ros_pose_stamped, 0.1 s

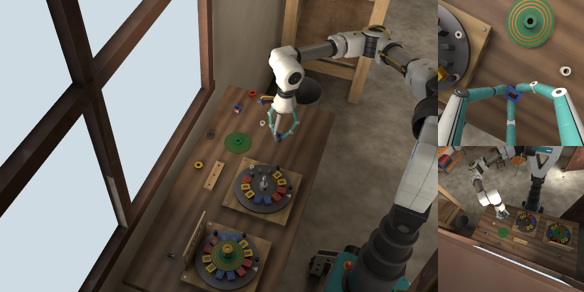R 489 -153 60, -1 9 -100, 5 -99 -9, 19, tips 0 -13 199, 15 8 199, -15 9 199. Base. Camera 147 951 1386, 30 -56 -77, -89 -46 0
pose: {position: {x: 0.4889, y: -0.1530, z: 0.0601}, orientation: {x: -0.999, y: -0.027, z: 0.002, w: 0.044}}
gripper: {position: 0.0191}
thumb: {thumb_x: 0.0000, thumb_y: -0.0130, thumb_z: 0.1992}
index: {index_x: 0.0149, index_y: 0.0085, index_z: 0.1992}
middle: {middle_x: -0.0152, middle_y: 0.0089, middle_z: 0.1991}
base: {forward: 0.0000, left: 0.0000, turn_left: 0.000}

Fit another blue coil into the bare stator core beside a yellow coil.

pose: {position: {x: 0.4727, y: -0.0660, z: 0.0713}, orientation: {x: -0.998, y: -0.045, z: 0.003, w: 0.044}}
gripper: {position: 0.0045}
thumb: {thumb_x: 0.0000, thumb_y: -0.0053, thumb_z: 0.1962}
index: {index_x: 0.0020, index_y: 0.0014, index_z: 0.1949}
middle: {middle_x: -0.0030, middle_y: 0.0021, middle_z: 0.1949}
base: {forward: 0.0001, left: 0.0000, turn_left: 0.000}
